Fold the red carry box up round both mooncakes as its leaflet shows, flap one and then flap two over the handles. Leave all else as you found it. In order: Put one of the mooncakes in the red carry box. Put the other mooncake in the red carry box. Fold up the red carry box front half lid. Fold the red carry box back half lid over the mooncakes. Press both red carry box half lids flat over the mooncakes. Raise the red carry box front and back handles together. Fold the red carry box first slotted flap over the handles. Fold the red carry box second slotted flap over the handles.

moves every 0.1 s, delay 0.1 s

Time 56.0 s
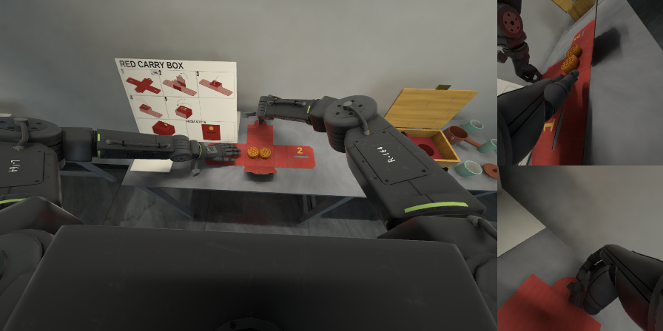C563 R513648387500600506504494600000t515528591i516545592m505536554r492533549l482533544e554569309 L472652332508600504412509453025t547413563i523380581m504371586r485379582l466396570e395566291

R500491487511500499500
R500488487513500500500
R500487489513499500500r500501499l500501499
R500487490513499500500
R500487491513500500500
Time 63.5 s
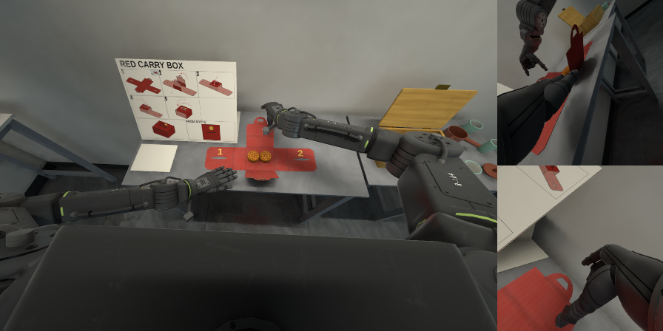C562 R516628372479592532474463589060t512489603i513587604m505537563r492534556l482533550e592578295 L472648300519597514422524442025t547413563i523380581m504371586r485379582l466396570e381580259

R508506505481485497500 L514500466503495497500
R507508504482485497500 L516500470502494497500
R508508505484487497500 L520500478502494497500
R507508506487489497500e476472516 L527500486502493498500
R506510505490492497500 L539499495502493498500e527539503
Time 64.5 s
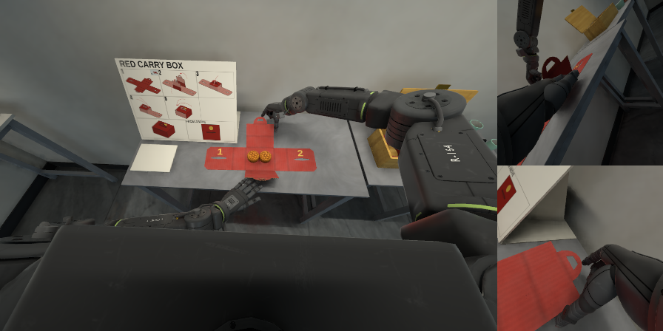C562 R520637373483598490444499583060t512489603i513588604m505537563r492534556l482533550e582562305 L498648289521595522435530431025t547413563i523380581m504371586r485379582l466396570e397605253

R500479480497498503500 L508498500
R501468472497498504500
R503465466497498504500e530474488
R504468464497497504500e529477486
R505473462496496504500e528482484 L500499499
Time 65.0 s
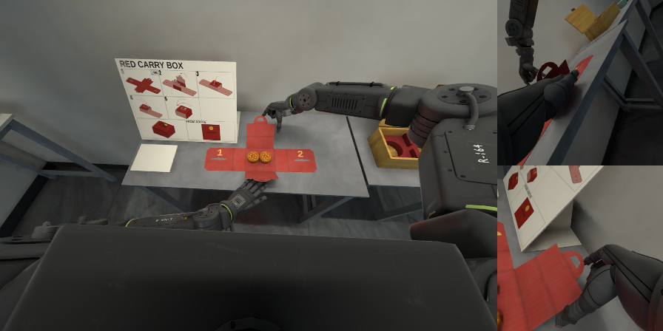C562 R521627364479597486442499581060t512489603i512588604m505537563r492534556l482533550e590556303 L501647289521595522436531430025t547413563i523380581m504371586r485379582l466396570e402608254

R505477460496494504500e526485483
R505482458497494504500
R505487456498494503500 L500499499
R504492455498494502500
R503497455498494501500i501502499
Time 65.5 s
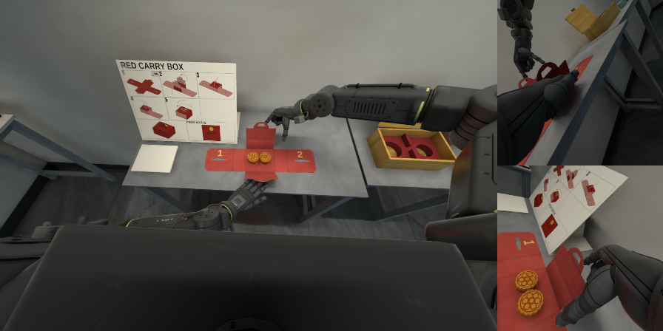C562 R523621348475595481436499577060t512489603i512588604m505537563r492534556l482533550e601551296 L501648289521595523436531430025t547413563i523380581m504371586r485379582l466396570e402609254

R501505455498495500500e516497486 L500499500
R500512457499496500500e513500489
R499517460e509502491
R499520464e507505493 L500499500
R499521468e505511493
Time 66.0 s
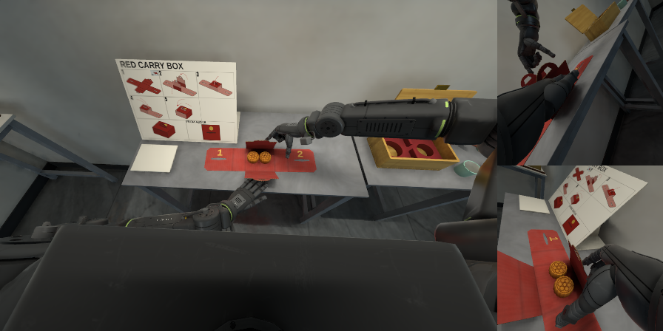C562 R524623331476595479432499573060t512489603i513587604m505537563r492534556l482533550e608549290 L501647290521595522436531430025t547413563i523380581m504371586r485379582l466396570e402608254

R499521472i500504498 L499499501
R499521476
R499521481500499500500
R499521486
R499520489i499504498
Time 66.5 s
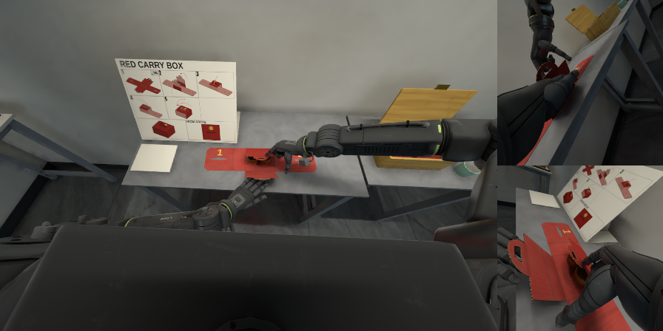C562 R524632321476595478431500573060t512489603i513588604m505537563r492534556l482533550e610555287 L501647290521595522436531430025t547413563i523380581m504371586r485379582l466396570e401608255

R499520492
R499517494i499504498
R500511497
Ri500504498
R500502499
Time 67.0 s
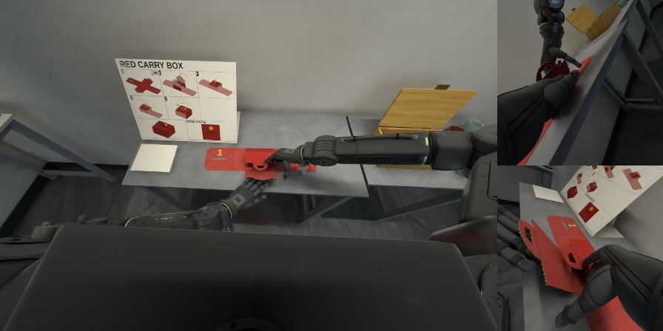C562 R524639318476595478431499572060t512489603i512589604m505537563r492534556l482533550e610561286 L501647290521595522436531430025t547413563i523380581m504371586r485379582l466396570e401608255

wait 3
Ri500504498
hold
R499500499 L499500500
hold
hold
L499499500
Ri500504498
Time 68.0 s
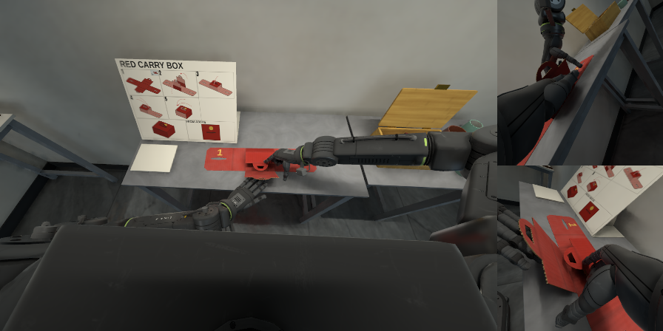C562 R524640318476595478431499572061t512489603i513589604m505537563r492534556l482533550e610561286 L501647290521595522436531430025t547413563i523380581m504371586r485379582l466396570e401608255

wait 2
Ri500504497
Ri500505497
R499495502 L500498501
R499485509 L502495505
R500475516 L504491510
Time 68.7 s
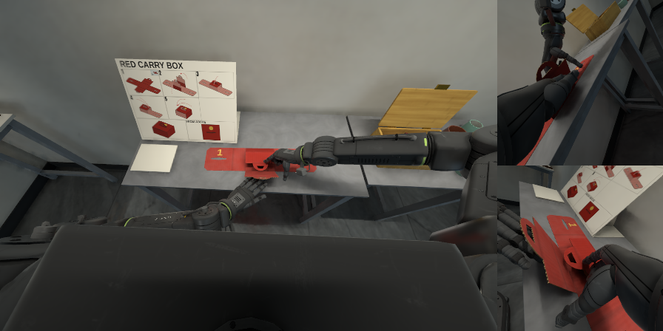C562 R524639319476595478431499572061t512489603i513591603m505537563r492534556l482533550e610561286 L501647291521595522436531430025t547413563i523380581m504371586r485379582l466396570e401608255

R500469521 L504488513
R500468524i500501500e492468512 L503486516
R500467525i500498500 L502485518
R500469527i500498501 L502485520
R500474530 L501486521
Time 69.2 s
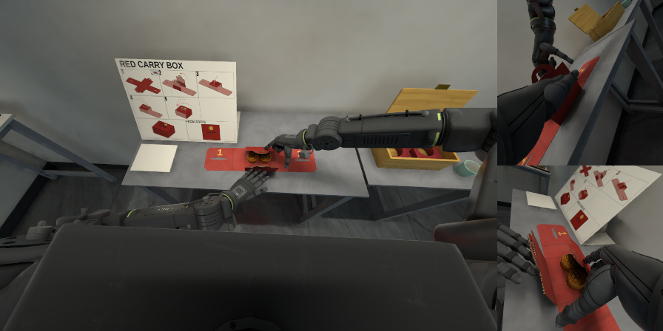C562 R524628327476595478431500572062t512489603i513591603m505537563r492534556l482533550e608550290 L502642296521595522436530430025t547413563i523380581m504371586r485379582l466396570e403607260

R500481532499501501500 L501488522
R499488534498501502500 L500491522
R499494536497503503500 L500494522
R499498539496504505500 L500496521e501492515
R499499536496505506500 L500497518
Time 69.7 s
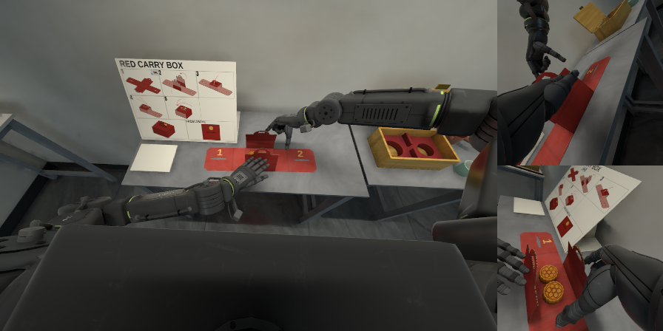C562 R524620341475594476432500573061t512489603i513589604m505537563r492534556l482533550e604549293 L502638306521595522436530430025t547413563i523380581m504371586r485379582l466396570e403605266

R500500524 L500498511
hold
Lr499500500
hold
hold
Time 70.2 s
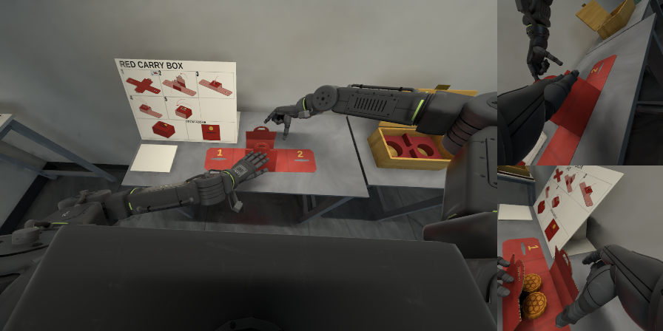C562 R523620350469591474435500576061t512489603i513589604m505537563r492534556l482533550e601554295 L502637310521595522436530430025t547413563i523380581m504371586r485379582l466396570e404604269

R498500503t500506502i500498501 L500503513500500501500r500499500
R496500507500501500500t500512502i500493502 L500507526499500501500
R495500509499502501500t500516501i500489501 L500511532498500502500
R495501510i500489501 L500513530498500502500
R495501510499502501500t500508499i500489500 L500514524498500502500
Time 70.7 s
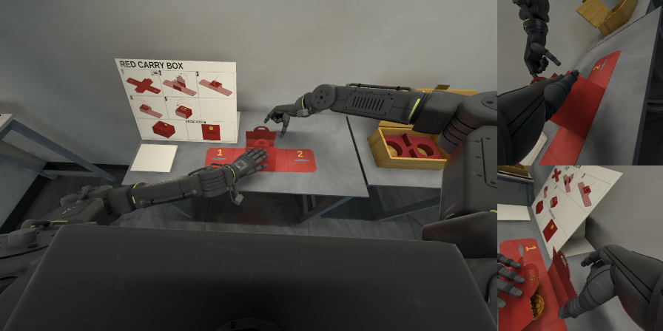C562 R522620352468591474436500577046t513501605i513582606m505537563r492534556l482533550e600555296 L502640317520596521435529430025t547413563i523380581m504371586r485378582l466396570e405603273

R495500510t500506500i500488500 L500515519
R495500510500502501500t500509500i500489500 L499517513499500501500
R495500510500502501500t500506500i500499500 L499517508499500501500r500500499
R495500510500502501500t500511499i500496500m500500498r500500498l500500498 L499517505
R495501509499502501500t500501500m500500499r500500499l500499500 L500517502499499501500m500501501r499500500
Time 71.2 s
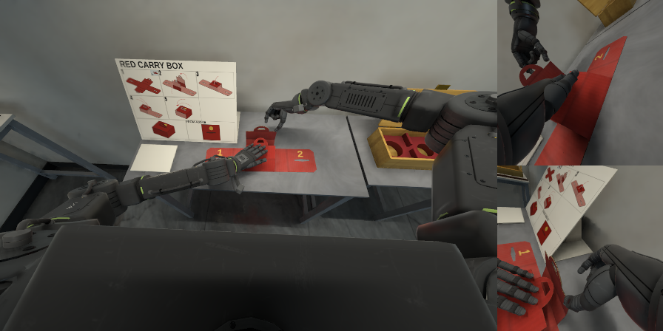C562 R520621357466590473438500578025t513513605i513566606m505537563r492534556l482533550e597557298 L502646325518597519434526429025t547413563i523380581m504371586r486378582l466396570e408603276

R497500507t501500500 L500512501499499501500r499499498
Rt500497501m500500501r500500501l500500501 Lm500501500
R499499501t500499500 Lr499498497
Lr500499498
hold
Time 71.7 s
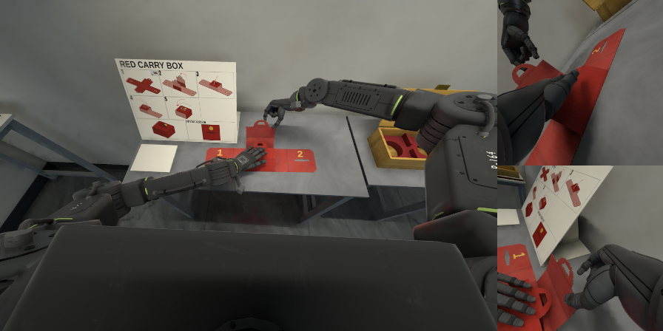C562 R519621360465590473439500579022t513515605i513563606m505537562r492534555l482533550e594558300 L502651326517597518435525428025t547413563i523380581m504371585r485379583l466396570e409604275

Lr500499498
R500499497e500496500 L499495495501500499500m499501501
R500499494500501500500 L499486487503500497500m499501502r499498497
R500498490500502501500 L499480480504500496500m500500501e489499491
R500499485499504502500 L499479475504500496500r500498496
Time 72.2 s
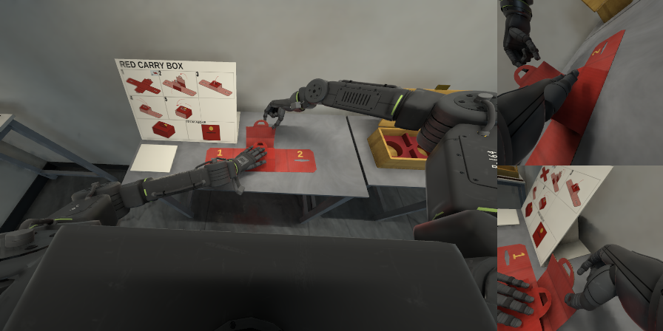C563 R519621359465590473439500580022t513515604i513563606m505537562r492534555l482533550e595557299 L502650324518597519435526429025t547413563i523380581m503371585r485379584l466396570e408604274

R501498480499505503500 L499483472r500497496
R502498474498505504500 L499488469r500498497
R502498468497506505500 L500492470r500499498
R501499465496507506500e516488488 L500495473
R501499466495507507500e515488488 L499497480r500498497
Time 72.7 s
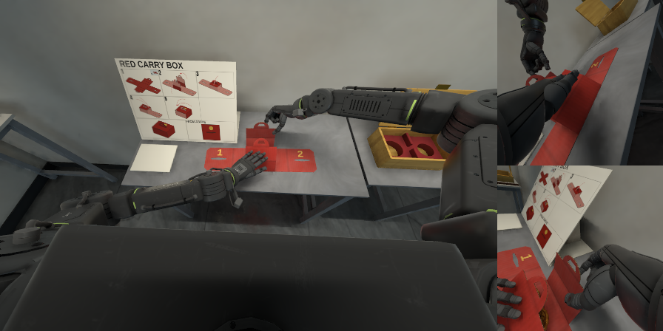C562 R520621351459588474445499583022t513515604i513563606m505537562r492534555l482533550e600554296 L502642313521595523436531430025t547413563i523380581m504371586r485379584l466396570e404605268

R501500468495508507500
R500501472495509508500
R498501476495512510500
R497501481495514511500e488467508 L500500499
R498501485495516512500e483469511
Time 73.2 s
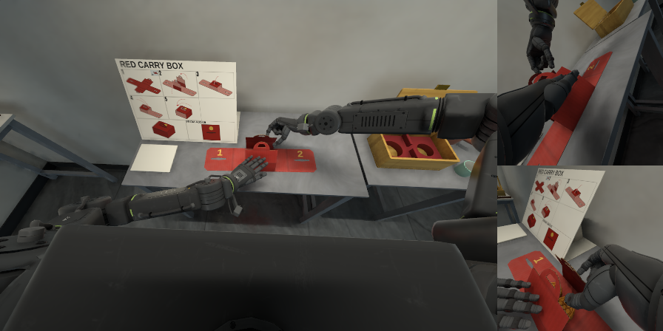C562 R520621339447581475457499590022t513515604i513563606m505537562r492534555l482533550e604546293 L502642309521595523436531430025t547413563i523380581m504371586r486380584l466396570e403606266

R499502490496518511500e489482507
R500504493497519511500e493497505
R499505495497520511500e499507502
R499506496498520511500e501515501
R498507497499520510500e503520500
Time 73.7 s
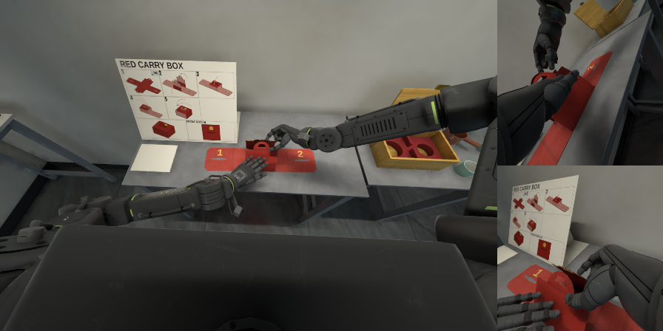C562 R518622335429569487481499598022t513515604i513563606m505537562r492534555l482533550e600539295 L502642308521595523436531430025t547413563i523380581m504371586r486380584l466396570e404606266

R497507498500520509500e504526499
R497507498500517507500e505524498
R498504498500511505500e502517499
hold
hold
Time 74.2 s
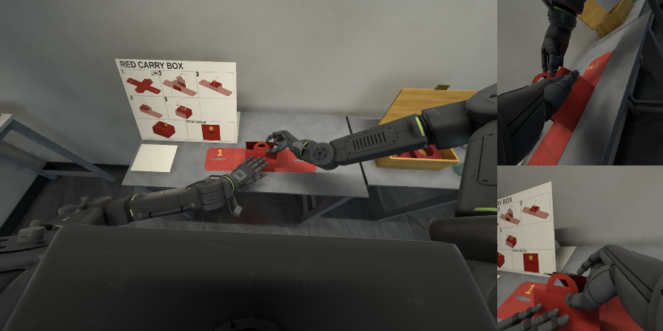C562 R517624335420559505507500600022t513515604i513563606m505537562r492534555l482533550e602548295 L502642309521595523436531430025t547413563i523380581m504371586r486380584l466396570e404606266

hold
hold
R500501499t500505500i500494500
R500502498e504507496
R500502498499500501500t500505500i500494500e505511495
R499502498499501501500t500504500i500500499e507511494 Lr500499499
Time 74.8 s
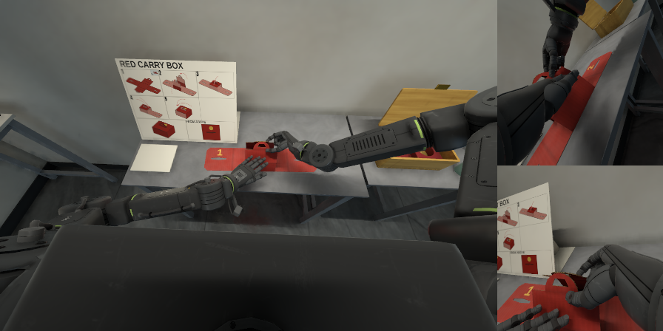C562 R517624335419559507508500600016t513519604i513559606m505537562r492534555l482533550e602549295 L502642309521595523436531430025t547413563i523380581m504371586r486380584l466396570e404606266

R499501499t500504500 Lr500500499
R499502499500501501500t500502499i500494499
Rt500507498i501488498m500500498r500500498l500500499e503511496 Lr500499498
Rt501512496i502484496m500500497l500500498 L499500498
R500501498t500513496r500500497l501500498 L496501492
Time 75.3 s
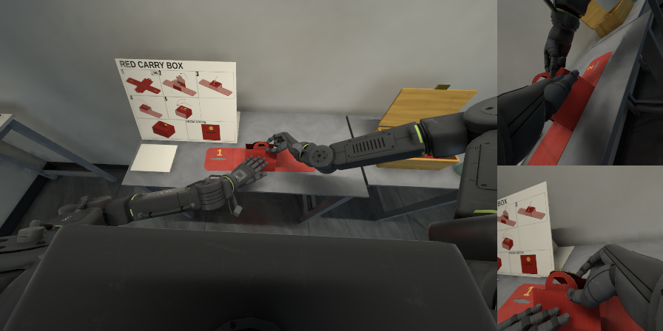C562 R517625335419558507509501600009t514524604i513554605m505537561r492534554l482533549e604552293 L502642309521595523436531430025t547413563i523380581m504371586r486379582l466396570e404606266

Rt500511497i501490497m500500497l501500498 L493502484
R500500498500501501500r500500498l501500498 L488504476
Rm500500497r500500498l500500498 L484506472501498500500
R499499499500501500500t501507498i501494498r500500498l500500498 L484508473501492500500
Rm500500497r500500498l500500498 L486510476502486499500
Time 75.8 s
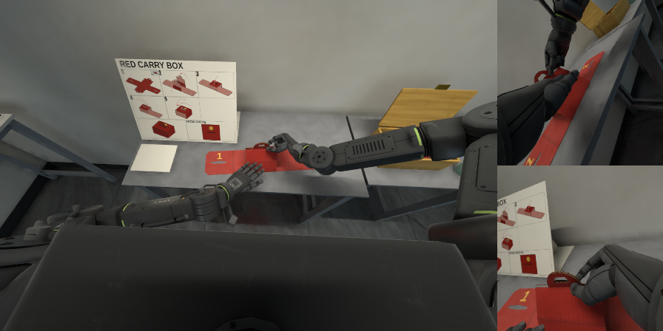C562 R517626335418557508510501599000t513532602i514546603m505537557r492534551l482533546e605554292 L498644301521595523437531429025t547413563i523380581m504371586r486379582l466396570e400605260

Ri501494499r500500498 L489510480502481499500e505514464
R500500499t501502500i500498500m500500498r500501498l500501498 L490510483503479499500e510515465
R500500499500501500500t501500501i500500501m500501498 L490511485503477499500e513515465
Rm500501499 L490512486503477498500e514514466
R499500498r499501500l500501500 L488513488503480499500
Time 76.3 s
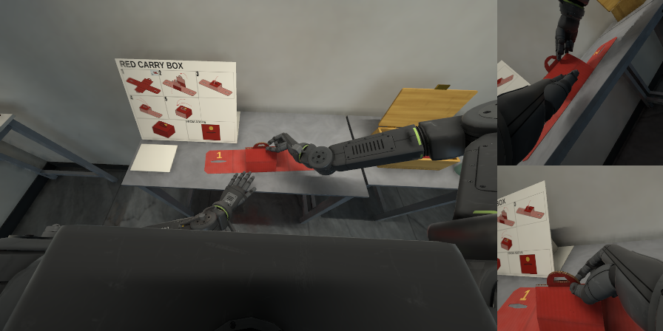C562 R517626335418557508511501599000t514531603i514546604m506537553r492534548l482534543e605554292 L493648294515594531459535415025t547413563i523380581m504371586r486379582l466396570e402610246

Rt500503499i500497499m500500501 L485514490503484499500
Rl500500501 L480515496
L477516502
L473517510
Rt501503499i501496499 L472516515
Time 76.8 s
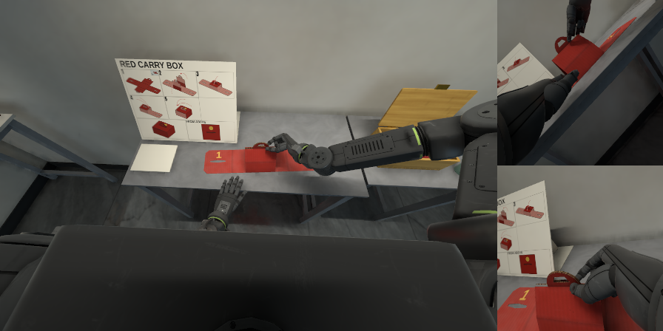C562 R517626335419557509511501599000t513532603i514546604m506538554r491535548l482534544e604554293 L484655293510593536475538411025t547413563i523380581m504371586r486379582l466396570e401610237

L479511513
L488505507
R500499499 L496501502500499500500
Ri500497499 L499500500
hold
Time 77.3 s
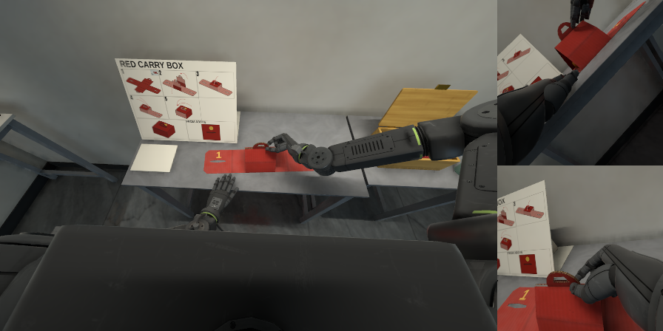C562 R517626335419557509511501599000t514532603i514546604m506538554r491535548l482534544e605554293 L479658296510593536475538411025t547413563i523380581m504371586r486379582l466396570e398607238

Rl500500499
R500494499500500501500 L499500498
R500485499500500503500 L497500495500498500500
R500477499500500504500 L496500494500497500500
R500472499500500505500 L495500494500497500500
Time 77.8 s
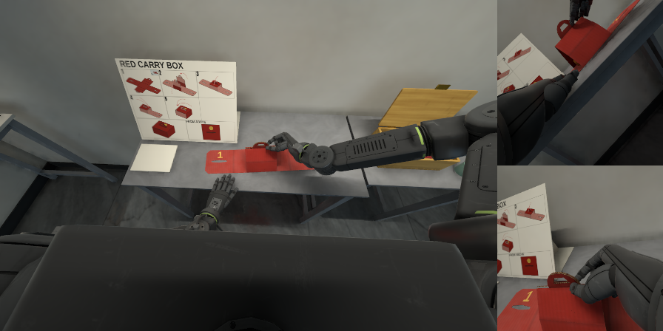C562 R517622335417555509511501599000t514532603i514546604m506538554r491535548l481534543e606552291 L478658295509593536477537410025t547413563i523380581m504371586r486379582l466396570e398607237

R500471499500500505500 L496499495500497500500
R500470499500500505500t501505499i501495498m500500499r500501499 L496500497
R500475499500500504500t501506499i501493498 L497500500
R500483499t501507498i501492497l500501500 L497500505
R500492499t501508497i501491496 L496499513
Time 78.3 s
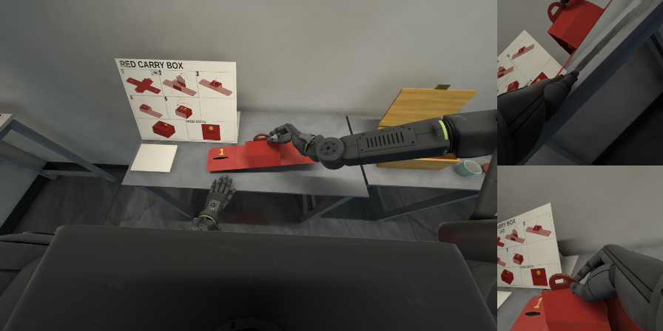C562 R517611335414551509511502599000t514533603i514544604m506538553r491536548l481535543e609547288 L477658295508593536480537410025t547413563i523380581m504371586r486379582l466396570e397607236

Rt502510496i502491496 L495499522e498498515
L493499531e498498520
Ri502490496r500500499 L491499539e499498523
L492499535e499498520
R500499499 L495499522
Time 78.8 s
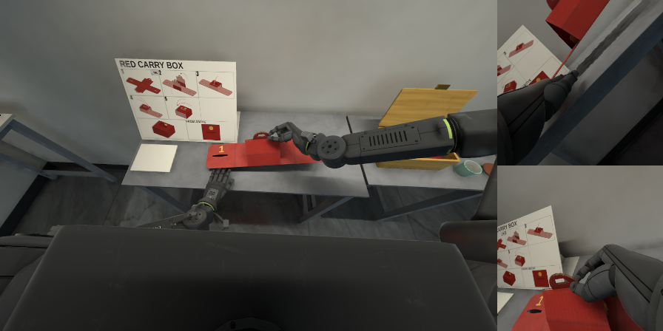C562 R517611335414550508511503599000t514533603i515544604m506538553r491536547l481535543e609547288 L474658307508593536479537409025t547413563i523380581m504371586r486379582l466396570e397606243

hold
L499499502
hold
hold
R500512499
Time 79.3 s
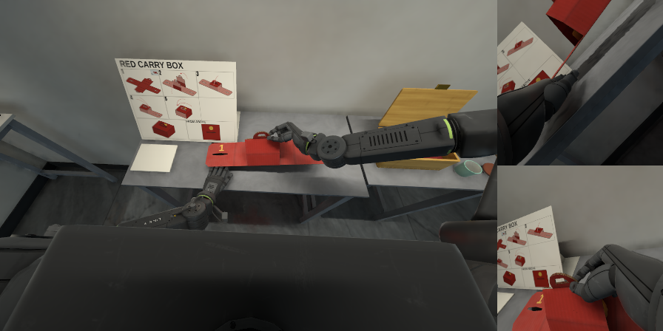C562 R517611335414550509511502599000t514533603i515544604m506538553r491536547l481535543e610547288 L473658310508593536480537409025t547413563i523380581m504371586r486379582l466396570e396606245

R500524499500500499500
R500532499500500497500
R500531499500500496500
R499527499500500495500
R499523499500500494500 L500499499
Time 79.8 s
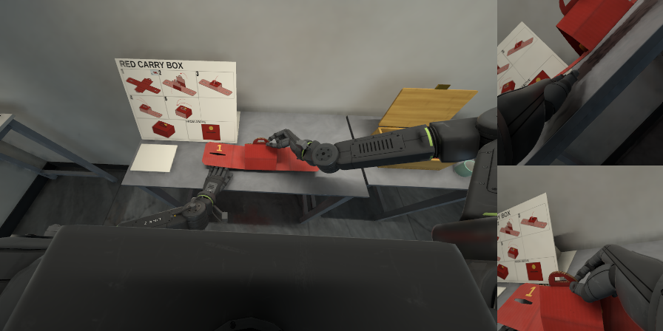C562 R517622335416553508511502599000t515533603i515544604m506538553r491536547l481535543e607554290 L473658310508593536480537409025t547413563i522380582m504371586r486379582l466396570e396606245

R499520499500500495500 L499499499
R500517499 L498498500
R500516499500500498500e498516499 L495496501500501500500i500499499
R500516499e500517497 L492494502
R500515499 L488492504500503500500
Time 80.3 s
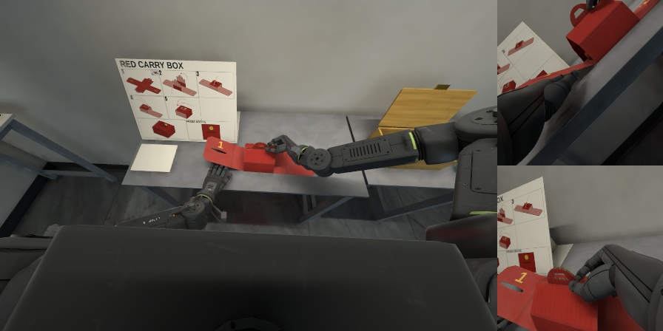C562 R517629335418557508511501599000t517533603i515544604m506538553r491536547l481535543e605557292 L472657310509593536479537410025t547413563i522380582m504371586r486379582l466396570e396605245

R500515498t497509497i501489495 L485490505501503500500
R500513498 L481488506500504500500
R500512498 L480486506500505500500
Rt501511496 L485489505
R501504499
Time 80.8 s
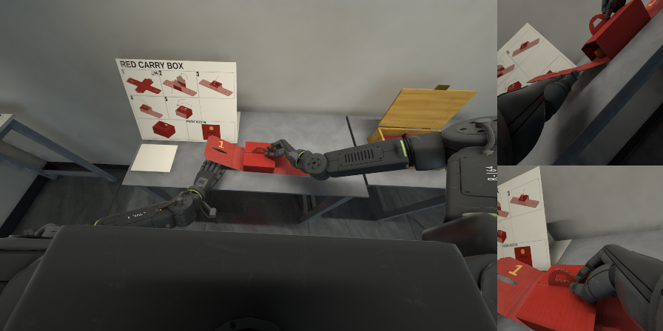C562 R517635335418557508511502599000t514532603i514543604m506538553r491536547l481535543e605563291 L465653312510593536474537411025t547413563i522379581m504371586r486379582l466396570e390598246

hold
hold
hold
R501500498 L502492501500502500500
R501500496 L504484503500503500500
R500500495 L508478503501504500500
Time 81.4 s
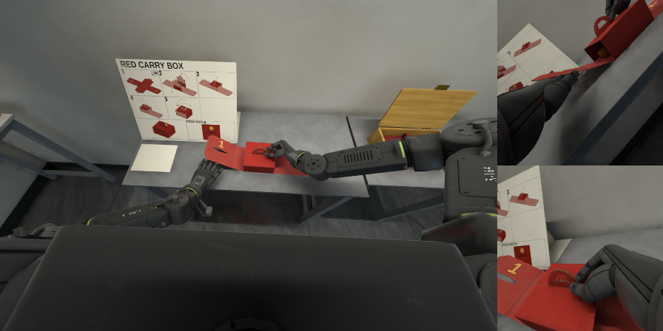C562 R517635334418557508511501599000t514532603i514543604m506538553r491536547l481535543e605564291 L464652313511593535473537411025t547413563i522379581m504371586r486379582l466396570e387596247

R500500495 L513476502
L520475500
L526475498
L531478497e517518514
L533482496
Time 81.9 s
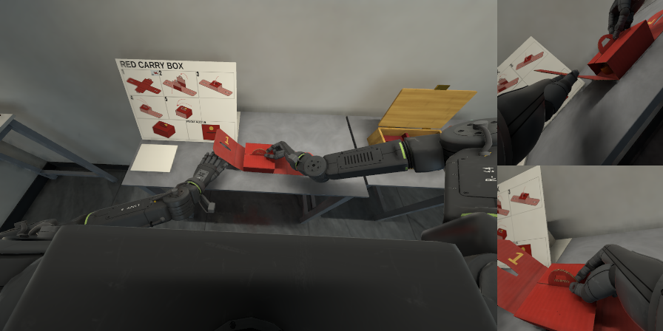C562 R517635333418557508511501599000t514532603i514543604m506538553r491536547l481535543e605564291 L471641314512593536470538412025t547413563i522379581m504371586r486379582l466396570e390598251

R501500499 L535486496
L534489496i501500500
L526492497
hold
hold
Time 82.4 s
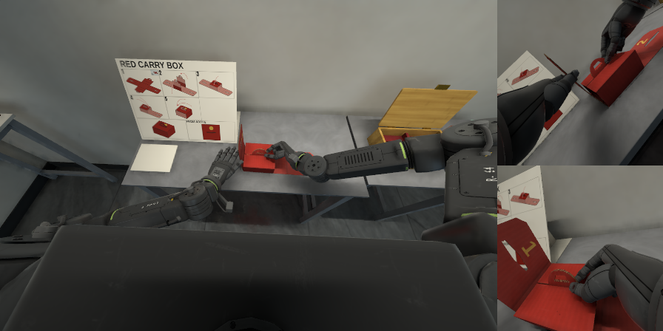C562 R517635333418557508511501599000t514532603i514543604m506538553r491536547l481535543e605564291 L484636313512593536470538412025t547413563i523379581m504371586r486379582l466396570e398605255

hold
hold
L510501499
R500500498 L519503498
L525506497
